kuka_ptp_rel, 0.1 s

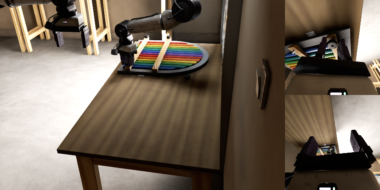R joints 65 7 -85 92 65 -92 84, 442 74 298, 0 0 -100, 0 -100 0, 94. L joints 24 41 -112 121 10 -75 -103, 83 161 62, -1 0 -100, -46 -89 0, 33. Torso joints 619. Base. Camera 1387 594 669, -83 -23 -50, -24 97 -6

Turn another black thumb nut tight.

L: PTP_REL {A1 -3.25, A2 0.53, A3 3.83, A4 -0.12, A5 -0.69, A6 -0.48, A7 9.15}
